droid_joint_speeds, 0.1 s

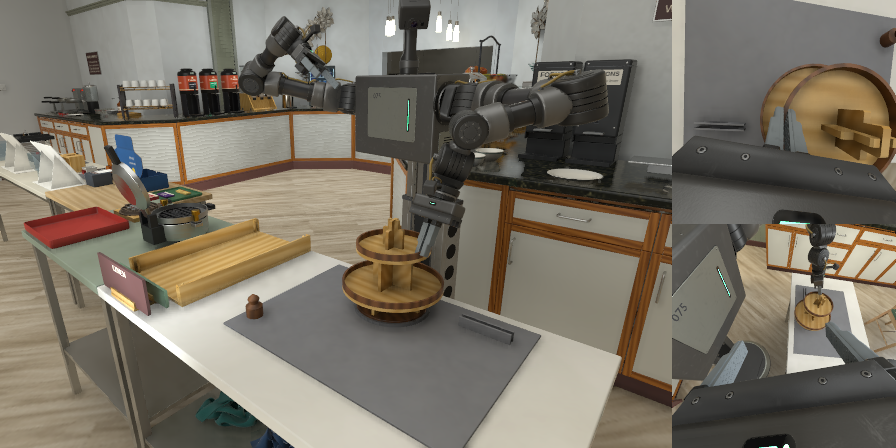R joints 102 43 -41 131 -65 39 -86, 330 -92 554, -10 78 -62, 89 34 29, 110. L joints 109 71 -122 122 -57 -20 -44, 486 436 187, 43 -1 -90, 1 -100 2, 4. Torso joints 792. Base. Camera 1197 986 561, -60 -73 -33, -77 64 -2

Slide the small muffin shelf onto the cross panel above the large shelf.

[0.00, 0.00, 0.00, 0.00, 0.00, 0.00, 0.00, 0.00, 0.00, 0.00, 0.00, 0.00, 0.00, 0.00, 0.00, 0.77, 0.000, 0.000, 0.000, 0.00]
